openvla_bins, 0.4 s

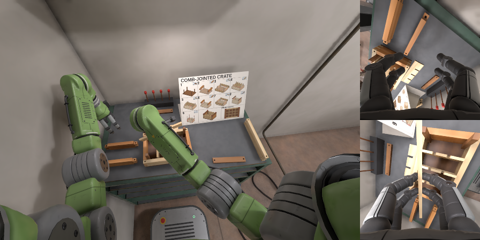R -96 54 705, 6 23 97, 39 89 -24, 2, tips 19 -8 147, 18 10 147, -18 9 146, -18 -9 146. L -342 21 728, 15 59 79, -59 -59 55, 68, tips 18 42 146, 18 -42 146, -18 -42 146, -18 42 146. Base. Head -6 54. Camera 797, 0 -59 -81

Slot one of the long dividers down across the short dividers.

141 151 129 80 140 158 0 128 128 128 128 128 128 128 128 128 128 128 128 106 134 125 129 106 137 138 128 128 128 128 128 128 128 128 128 128 128 128 128 128 128 128 128
